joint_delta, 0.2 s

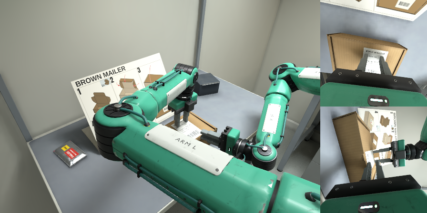R joints 68 24 -118 125 -30 -98 18, 500 -20 96, 97 21 -12, 12 2 99, 14. L joints 85 14 -95 84 86 -83 70, 611 -12 94, 0 0 -100, 0 -100 0, 36. Torso joints 676. Base. Camera 164 476 646, 62 -52 -59, -64 -76 0

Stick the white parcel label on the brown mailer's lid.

R467510504541462466465500 L502513499552497497539500 B500500500
